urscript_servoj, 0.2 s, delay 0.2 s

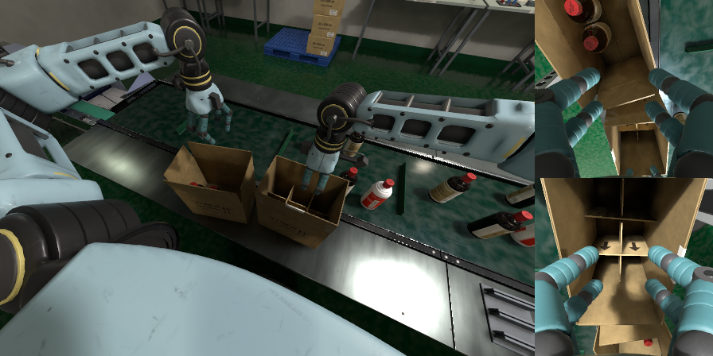R joints 107 10 -106 93 -72 77 76, 417 31 1073, -3 0 -100, -100 -4 3, 44, tips 19 -30 131, 19 30 131, -19 30 131, -19 -30 131. L joints 124 76 -113 116 -79 96 31, 407 332 1141, 0 0 -100, 99 -14 0, 44, tips 19 30 131, 19 -30 131, -19 -30 131, -19 30 131. Torso joints 797. Base. Head 25 56. Camera 118 33 1485, 51 23 -83, 42 -91 0
servoj([1.8626, 0.1793, -1.8507, 1.6241, -1.2576, 1.3409, 1.3190]) # right
rq_move(155) # right
set_thumb([0.019, -0.030, 0.131]) # right
set_index([0.019, 0.030, 0.131]) # right
set_middle([-0.019, 0.030, 0.131]) # right
set_ring([-0.019, -0.030, 0.131]) # right
servoj([2.1669, 1.3304, -1.9717, 2.0235, -1.3731, 1.6735, 0.5349]) # left
rq_move(155) # left
set_thumb([0.019, 0.030, 0.131]) # left
set_index([0.019, -0.030, 0.131]) # left
set_middle([-0.019, -0.030, 0.131]) # left
set_ring([-0.019, 0.030, 0.131]) # left
set_torso([0.797])
set_base([0.000, 0.000, 0.0000])
set_head([0.4348, 0.9765])

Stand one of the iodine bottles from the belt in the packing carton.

servoj([1.9228, 0.5546, -1.8686, 1.8335, -1.2288, 1.4507, 0.9390]) # right
set_thumb([0.019, -0.031, 0.131]) # right
set_ring([-0.019, -0.031, 0.131]) # right
servoj([2.1681, 1.3307, -1.9710, 2.0238, -1.3730, 1.6753, 0.5349]) # left
rq_move(156) # left
set_head([0.4338, 0.9757])
